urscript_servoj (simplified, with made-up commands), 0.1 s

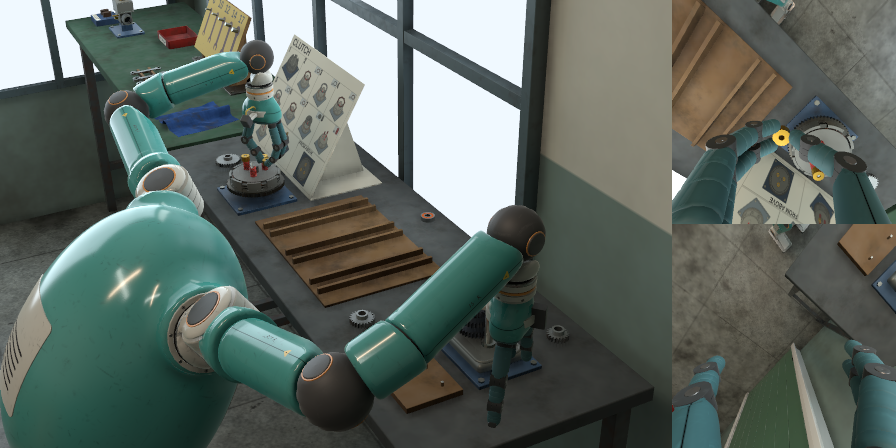R joints 156 108 -98 93 107 -113 -31, 430 -475 225, 1 1 -100, 65 76 1, 126, tips 0 -75 146, 12 74 147, -12 74 147. L joints 139 126 -90 108 -75 106 148, 356 515 150, 1 0 -100, -71 71 -1, 9, tips 0 13 145, 12 -12 146, -12 -14 146. Torso joints 328. Base. Camera -112 -1413 1070, 27 83 -49, 94 -33 -4
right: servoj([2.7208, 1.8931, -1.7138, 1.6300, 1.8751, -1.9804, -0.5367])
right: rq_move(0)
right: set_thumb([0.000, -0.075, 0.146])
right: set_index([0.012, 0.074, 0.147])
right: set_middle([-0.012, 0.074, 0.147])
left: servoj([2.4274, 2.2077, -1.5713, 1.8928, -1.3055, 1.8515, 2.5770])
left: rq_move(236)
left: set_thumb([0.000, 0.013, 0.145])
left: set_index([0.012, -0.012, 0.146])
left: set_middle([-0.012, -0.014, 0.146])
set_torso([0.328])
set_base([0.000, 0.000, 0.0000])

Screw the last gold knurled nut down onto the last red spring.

right: servoj([2.7221, 1.8921, -1.7126, 1.6293, 1.8748, -1.9825, -0.5360])
left: servoj([2.3122, 2.2355, -1.5150, 1.7560, -1.3290, 1.8339, 2.4629])
left: rq_move(255)
left: set_thumb([0.000, 0.006, 0.142])
left: set_index([0.012, -0.005, 0.144])
left: set_middle([-0.012, -0.010, 0.144])
set_base([0.000, 0.000, -0.0003])
